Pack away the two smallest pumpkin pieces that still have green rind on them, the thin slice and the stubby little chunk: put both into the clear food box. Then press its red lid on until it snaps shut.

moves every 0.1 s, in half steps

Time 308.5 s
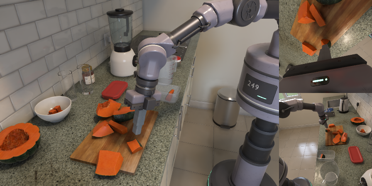C530 R492616386480597487580524554000e575525426

R499500498505482504540
R496498498508466507540
R494498495510452510540
R492498493513440511540
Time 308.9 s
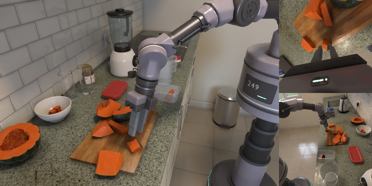C530 R491616385478597487559524577038e575525426

R492496493517432513540
R491496491518430514523
R491498491517430513500
R492498493517430513500
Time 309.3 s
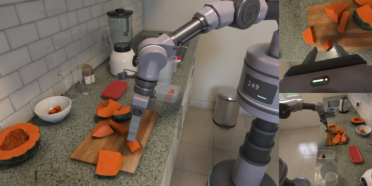C530 R489615383475596487509516598069e575527425

R491498494518432514500
R492496493517438513500
R494498495515446511500
R495498496511462509500
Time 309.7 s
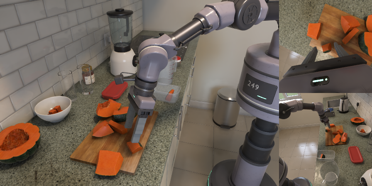C530 R487615382473595487465503594069e575528424

R496498498506478505500
R499500498504490502500
hold
R500500500500500500500
